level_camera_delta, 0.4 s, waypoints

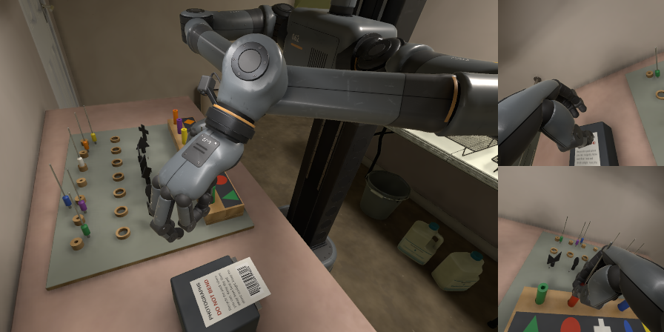R -73 378 492, -7 96 -28, -99 -10 -8, 0, tips 18 39 122, 24 49 123, 6 58 124, -14 43 56. L -62 292 251, 0 100 0, 65 0 76, 35, tips 17 -21 124, 26 -73 125, 6 -72 125, -13 -40 66. Base. Camera 1315, 6 60 79, 100 -10 0

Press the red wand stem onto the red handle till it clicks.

R501501501501500500503t500497500i500503500m500503500r500500500 L500500500500500500501t500500500i500500500m500500500r500500500 B500500500
